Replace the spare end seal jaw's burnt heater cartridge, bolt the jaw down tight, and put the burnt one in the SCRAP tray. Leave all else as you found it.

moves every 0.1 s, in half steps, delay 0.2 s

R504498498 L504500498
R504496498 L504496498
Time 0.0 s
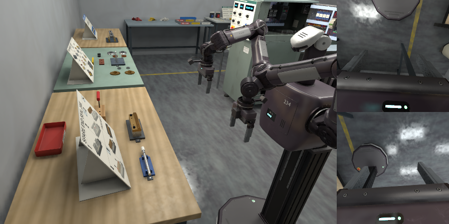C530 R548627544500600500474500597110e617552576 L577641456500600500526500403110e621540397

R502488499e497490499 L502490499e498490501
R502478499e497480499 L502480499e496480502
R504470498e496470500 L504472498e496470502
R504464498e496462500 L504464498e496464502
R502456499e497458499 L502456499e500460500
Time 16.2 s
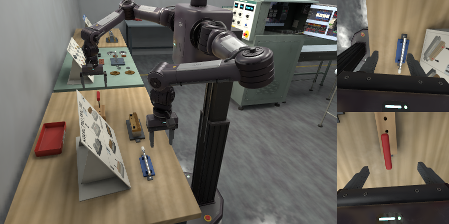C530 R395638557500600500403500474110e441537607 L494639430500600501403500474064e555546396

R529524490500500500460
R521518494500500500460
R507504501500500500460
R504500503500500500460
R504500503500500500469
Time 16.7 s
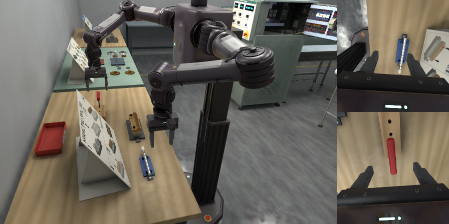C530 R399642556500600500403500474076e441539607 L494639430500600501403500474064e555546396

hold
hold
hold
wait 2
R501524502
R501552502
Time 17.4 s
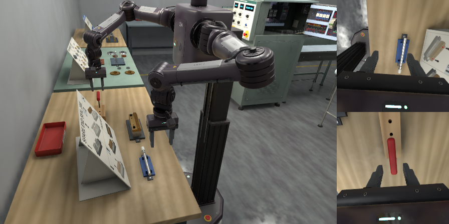C530 R399642556500600500403500474045e441539607 L494639430500600501403500474064e555546396

R500574500
R500582500498500501500
R503570501
R504548503
R504524503
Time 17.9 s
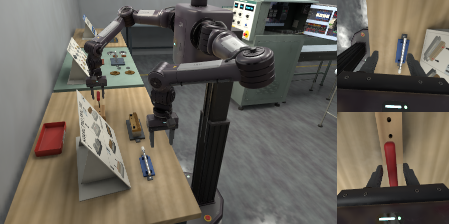C530 R399659555500600500403500475045e439549603 L494639430500600501403500474064e555546396

hold
hold
R501498502500500500460
R501498502500500500460
R503500501500500500460
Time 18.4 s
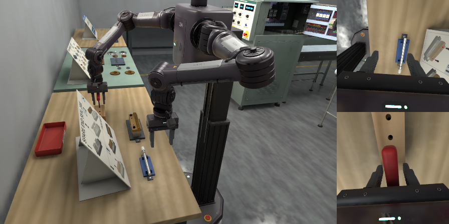C530 R399664556500600500403500474045e439551602 L494639430500600501403500474064e555546396

hold
R501498502500500500468
hold
hold
hold
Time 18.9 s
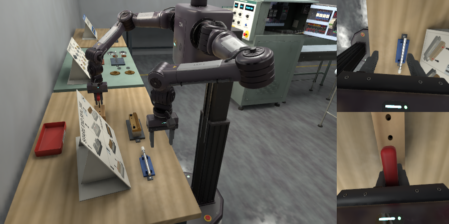C530 R399664556500600500403500474018e439551602 L494639430500600501403500474064e555546396

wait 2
R503476501e500482500
R503452501
R503434501
R506430499
R521436485
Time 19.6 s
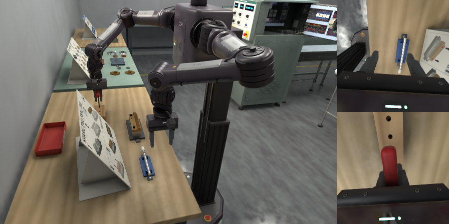C530 R399655555500600500403500474017e439546604 L494639430500600501403500474064e555546396

R541448466
R564472444e495488485
R582492428e489500470
R591502419e486508458
R593504418e484510450
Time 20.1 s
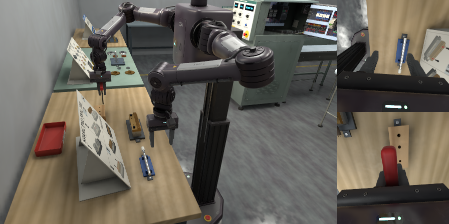C530 R412644543500600500403500474017e439541603 L494639430500600501403500474064e555546396

R592504420e485514443
R592502420e485514434
R592502420e488518423
R590502421e493518419
R589504424e497518419
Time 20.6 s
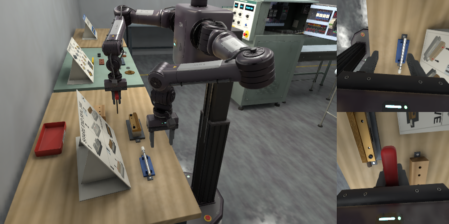C530 R437645520500600500403500474017e435544586 L494639430500600501403500474064e555546396

R583502429e504520418
R564500445e506514432
R545500464
R522500487
R506498499
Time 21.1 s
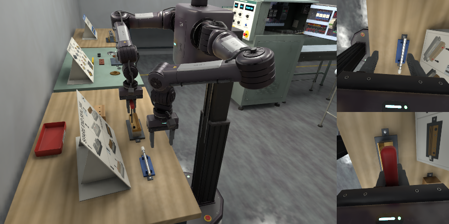C530 R456646502500600500403500474017e436549567 L494639429500600501403500474064e555546396

hold
hold
hold
R501498502500498500500
hold
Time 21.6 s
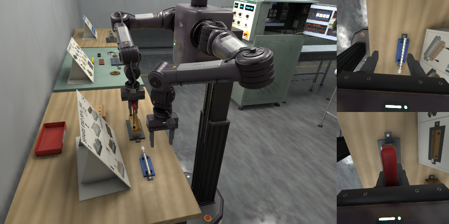C530 R457646502500600500403500474017e436549566 L494639430500600501403500474064e555546396

hold
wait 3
R500500504
hold
hold
hold
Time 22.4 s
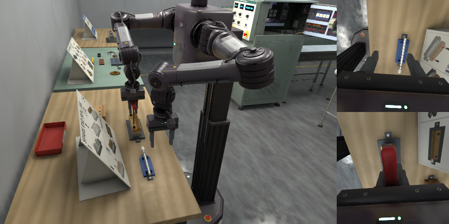C530 R457646502500600500404500474017e436549566 L494639430500600501403500474064e555546396

R504506498
R504512494
R503514496
R503512501
R502510504
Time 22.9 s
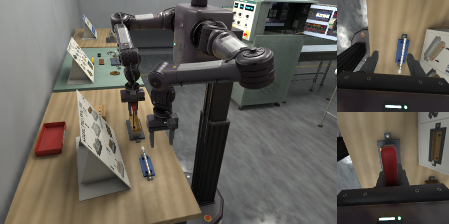C530 R457649501500600500404500474017e436550565 L494639430500600501403500474064e555546396

R502508504
hold
R501500502
R501500502
hold
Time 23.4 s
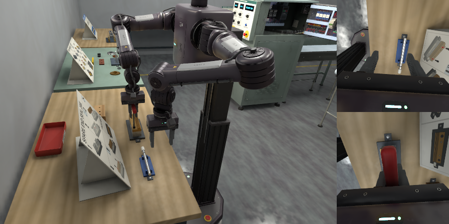C530 R457651501500600500404500474017e436552565 L494639430500600501403500474064e555546396

R499500503500492500500
R496500500500452500500
R493500499498410501500e502470481
R494500496498392501500
R495500494500394500500
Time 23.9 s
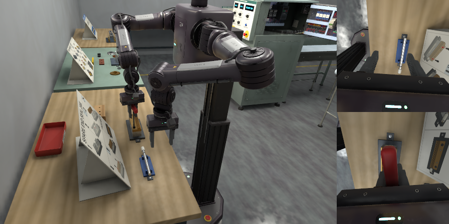C530 R456651500501600500419501441017e436548563 L494639430500600501403500474064e555546396

R498500496500434500500
R501500502498478501500
hold
hold
R502500504500500500540
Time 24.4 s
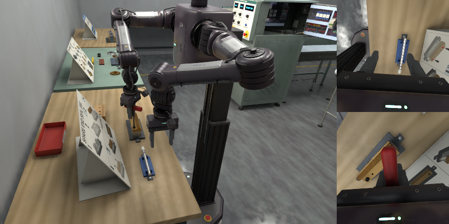C530 R455651499501600500458500409017e437544561 L494639430500600501403500474064e555546396

R502500504500500500540
R502500504500500500540
R502500504500500500540
R501500502500500500540
R501498502500500500540
R501498502500500500540
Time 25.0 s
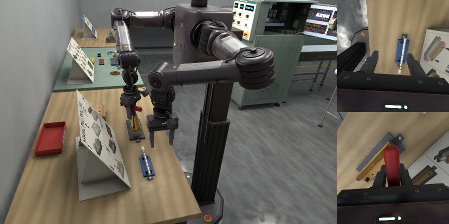C530 R455651499501600500458500409042e437544561 L494639430500600501403500474064e555546396

R501498502500500500533
hold
hold
hold
hold
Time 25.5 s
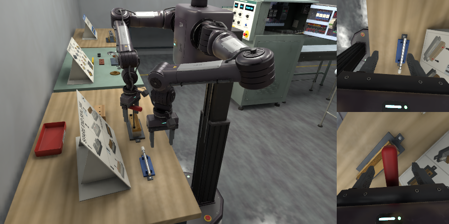C530 R455651499501600500458500409090e437544561 L494639430500600501403500474064e555546396

R506498504
R526496507
R548494512
R557494512
R556494514501502502500e504500485
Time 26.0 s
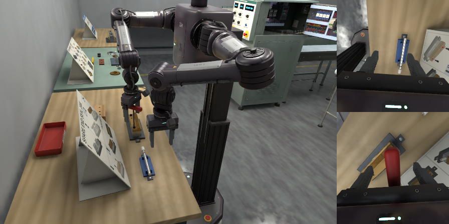C530 R458650500501600500458500409090e437544560 L494639430500600501403500474064e555546396

R552494523501506502500e501500493
R543496537500510500500e498506510
R529498557499514498500e491502536
R507500572498516501500
R474500564500518500500
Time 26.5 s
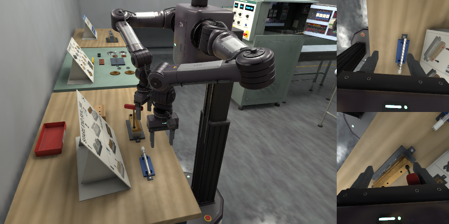C530 R472649506500600500453500412090e436545563 L494639429500600501403500474064e555546396

R445498543500520500500
R434498502500518500500
R441500462500518500500
R470500430500518500500
R504498418500518500500e510508426
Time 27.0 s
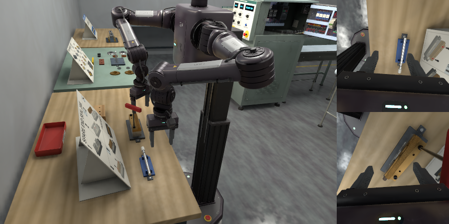C530 R461649515500600499438500421090e435544573 L494639430500600501403500474064e555546396

R543496429500518500500e515514423
R572496455500520500500e517522436
R583498496498520501500e510518466
R575500534498518501500e504516491
R544498561500518500500e493510526
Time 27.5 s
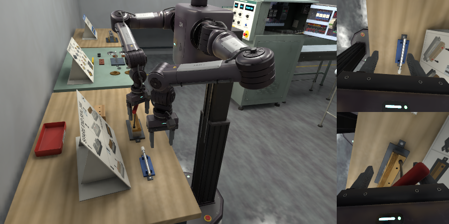C530 R469649498501600500425500434090e438548557 L494639429500600501403500474064e555546396

R509498572500518500500
R470500560500518500500
R442500536500518500500
R433498495500518500500
R439498459500518500500
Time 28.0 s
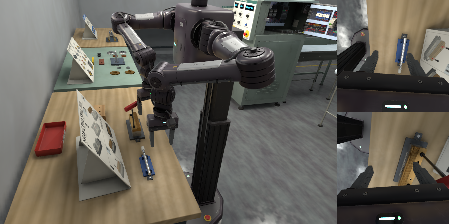C530 R472649512500600500414500449090e435549570 L494639430500600501403500474064e555546396

R467498429500520500500
R503498416500520500500
R543498429500518500500e520512423
R571498454500518500500
R578498495498518501500
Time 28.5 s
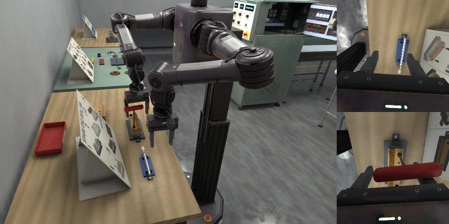C530 R463649497500600500406500465090e438551557 L494639429500600501403500474064e555546396

R570498532498518501500e505504488
R541498560500518500500e492482515
R504498572500518500500e485480541
R464500558500518500500
R436500534500520500500
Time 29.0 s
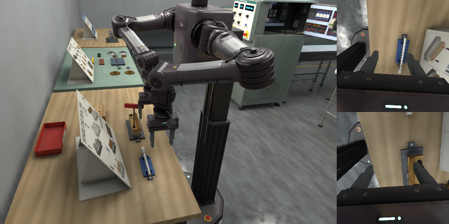C530 R479649501500600500402500482090e438550557 L494639430500600501403500474064e555546396

R428498494500520500500
R436498456500518500500
R466498428500518500500
R503498416500518500500e520506428
R540498428500518500500
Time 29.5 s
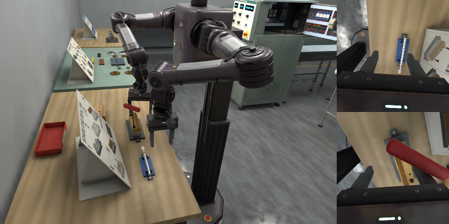C530 R463649501500600500400500501090e437550560 L494639430500600501403500474064e555546396

R567496455498518501500
R574498496498518501500e515510468
R566498534500518500500e506492486
R533498562500518500500e491484518
R498500572500520500500
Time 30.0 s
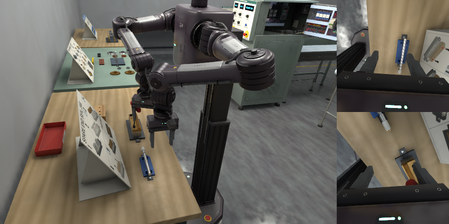C530 R476648489500600500402500518090e442551548 L494639429500600501403500474064e555546396

R460500558500520500500
R431500532500518500500
R424498491500518500500
R433498455500518500500
R462498434500516500500
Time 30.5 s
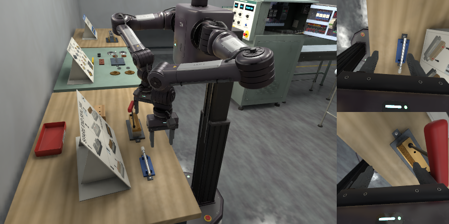C530 R468649502500600500407500536090e437549561 L494639430500600501403500474064e555546396

R490498431500514500500e520504441
R511498445500512500500e520502445
R517498471498508501500
R504500518498504501500
R490502561
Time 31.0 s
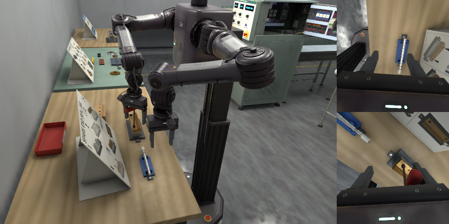C530 R462649485500600500413500549090e441550549 L494639429500600501403500474064e555546396

R482504580
R484504575
R493502544
hold
hold
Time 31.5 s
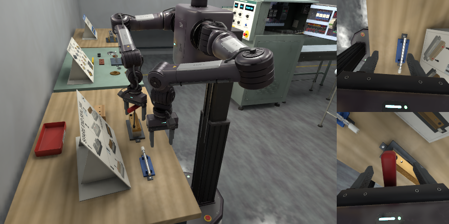C530 R459649501500600499413500550090e436550564 L494639430500600501403500474064e555546396

hold
hold
hold
R499498507
hold
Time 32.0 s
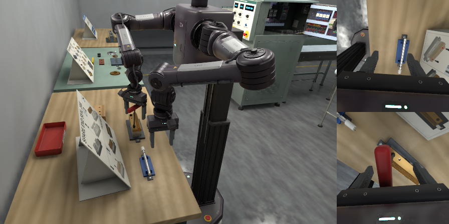C530 R459649500500600500413500550090e436550564 L494639429500600501403500474064e555546396

hold
R501500502
hold
hold
R501498502500506500460
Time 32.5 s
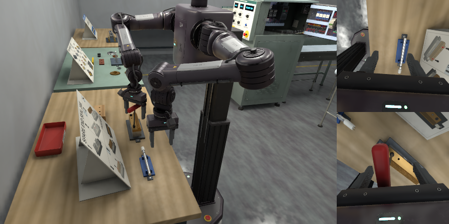C530 R459649501500600500413500550090e436550564 L494639430500600501403500474064e555546396

R503498501500512500460
R503498501500508500460
hold
R501500502500500500460
R501500502500500500460
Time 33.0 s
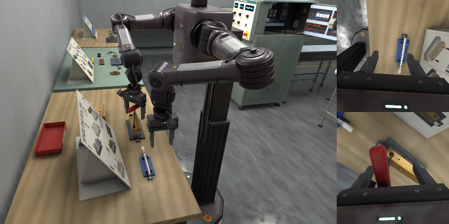C530 R459649501500600500416500554075e436551564 L494639430500600501403500474064e555546396

R502498504500500500460
R502498504498500501460
R501498502498500501460
hold
hold
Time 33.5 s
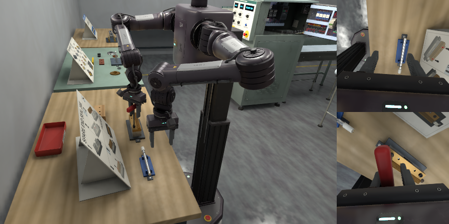C530 R459649501500600500416500554019e436551564 L494639430500600501403500474064e555546396

hold
R502500504
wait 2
R503500505500494500500e501490493
R499498507500460500500
R495498507502424499500
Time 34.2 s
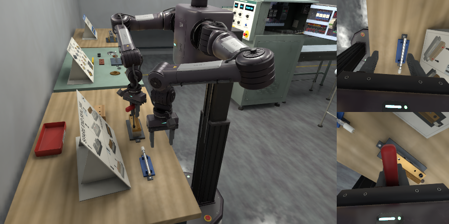C530 R459649500500600499416500554018e436550564 L494639430500600501403500474064e555546396

R492498506502408499500
R492498506501406502500e502468486
R493498504501406502500e505468479
R492498502503406501500e506470477
R493498499503406501500e506468477
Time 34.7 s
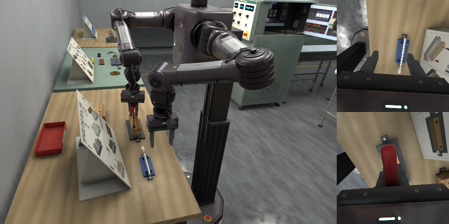C530 R457649501500600499402500482017e437542562 L494639430500600501403500474064e555546396

R493498499501412502500
R496498502500446500500
R500498504500482500500
hold
hold
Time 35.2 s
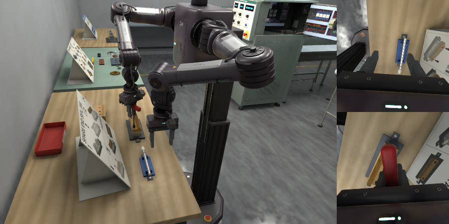C530 R455649500501600499436500423017e438537559 L494639429500600501403500474064e555545396

R499476507
R497456517503506501500
R489466550502526499500
R483490587500548500500e487494582
R478508612498560501500e490500606
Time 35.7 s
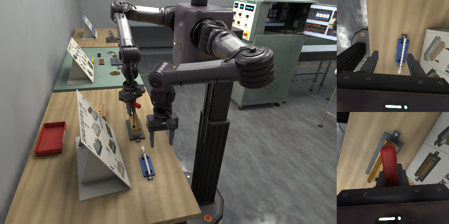C530 R454643503500600500433500426018e437533565 L494639430500600501403500474064e555545396

R477514619500564500500
R483512596502552499500
R491510563502534499500
R497504530501518502500
R500500509
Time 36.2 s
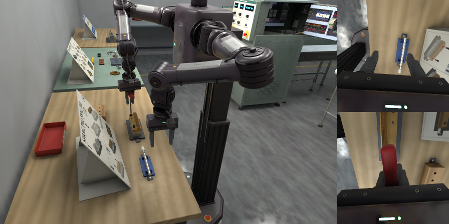C530 R449646530501600500405501469017e436535591 L494639430500600501403500474064e555546396

hold
hold
hold
hold
hold
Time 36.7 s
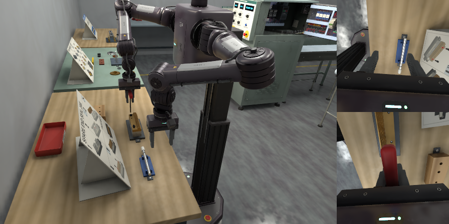C530 R448646532500600500403500474017e437535592 L494639429500600501403500474064e555546396

R503498501
R504498498
hold
hold
hold
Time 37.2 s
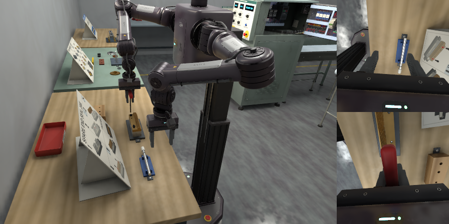C530 R449646532500600500403500474017e437535592 L494639430500600501403500474064e555546396

R503506501502500499500
R504514498
R502514499
R501512502
R502510504
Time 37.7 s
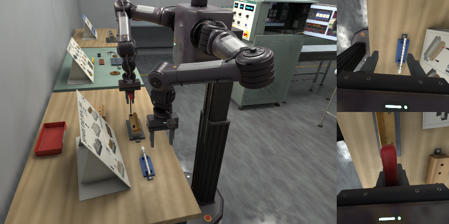C530 R449648531500600501403501474017e436537590 L494639430500600501403500474064e555546396

R502508504
R501506502
hold
hold
R497500499500452500500e499504498
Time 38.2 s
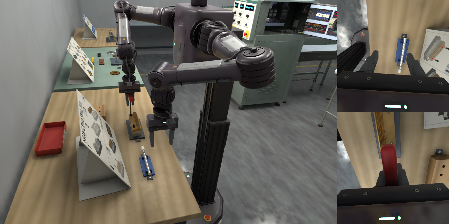C530 R449651531500600501404501474017e436538589 L494639430500600501403500474064e555546396

R491500496500404500500
R492500493500388500500e499498489
R494500492498394501500e499500494
R498500496498434501500e500500496
hold
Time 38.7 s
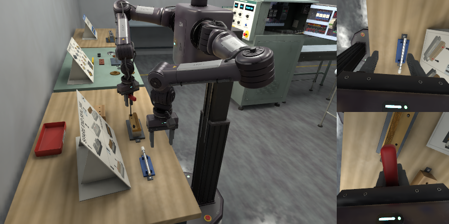C530 R447650530499600502441501419017e436538587 L494639430500600501403500474064e555546396

hold
hold
R503500501500500500540
R503500501500500500540
R503500501499500498540
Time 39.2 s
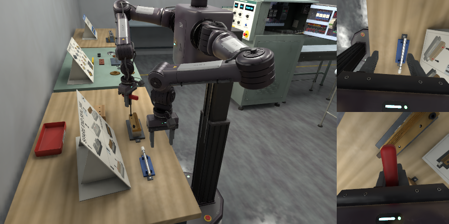C530 R446650529498600501458500409017e436537587 L494639430500600501403500474064e555546396

R502500504499500498540
R504500503500500500540
R501500502500500500540
R501498502500500500540
R501498502498500501536
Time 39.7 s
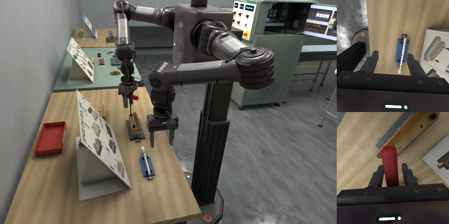C530 R446651529499600501458501409055e436538587 L494639430500600501403500474064e555546396

hold
hold
hold
hold
R506498504
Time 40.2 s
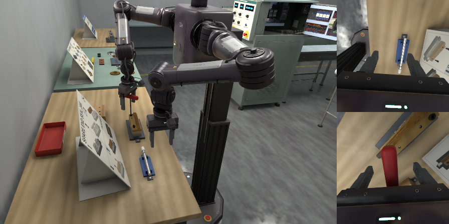C530 R446651529499600501458500409091e436538587 L494639430500600501403500474064e555546396

R526496507
R548494512499500498500
R560494513
R558494513499502498500
R553496521499506498500
R544498534499510498500e503504519
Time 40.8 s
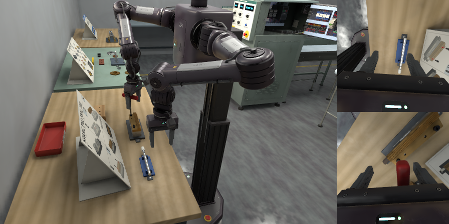C530 R457649531500600500458500409091e436539588 L494639430500600501403500474064e555546396

R527498558500514500500e509506554
R508498574500516500500e519514587
R477500565500518500500e528514596
R447500542500518500500e526518574
R436500501500520500500
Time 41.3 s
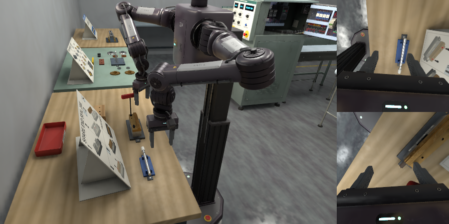C530 R464649544501600500447500415091e440541605 L494639430500600501403500474064e555546396

R440500461500520500500
R467498429500518500500
R503498416500518500500
R543498429501518502500
R573498454501518502500
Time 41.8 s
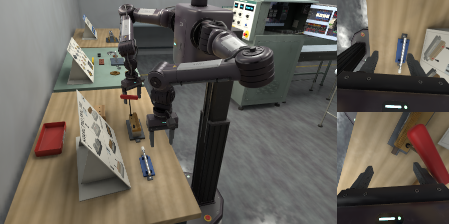C530 R450649536501600500433500426091e437545598 L494639430500600501403500474064e555546396

R582498495498518501500e496516466
R574498532498520501500e500510504
R546498560500520500500e506506539
R510500573500518500500e513498572
R470500562499518498500e521488581
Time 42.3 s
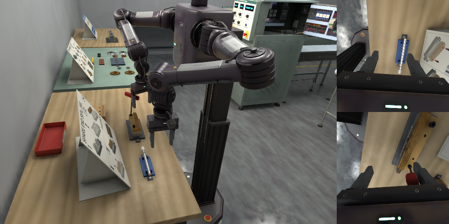C530 R468649532500600500420500440091e436548593 L494639430500600501403500474064e555546396

R442500536499518498500e520484562
R430498495500518500500
R438498457500518500500
R468498427500518500500
R503498416501520502500e477504409
